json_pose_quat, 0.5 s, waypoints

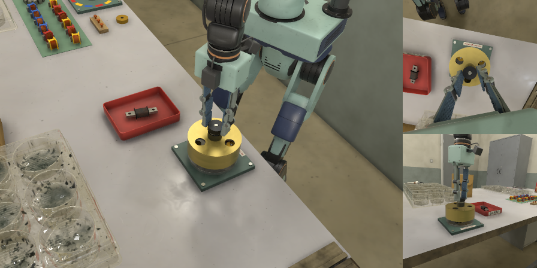R 511 111 129, 0 0 -100, -4 100 0, 37. Base. Camera 1084 451 755, -59 -39 -71, -59 80 5
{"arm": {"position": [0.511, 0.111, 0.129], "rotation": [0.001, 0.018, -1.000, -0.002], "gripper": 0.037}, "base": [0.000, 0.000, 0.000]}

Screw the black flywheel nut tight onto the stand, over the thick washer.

{"arm": {"position": [0.509, 0.111, 0.128], "rotation": [0.001, -0.529, -0.848, 0.002], "gripper": 0.025}}
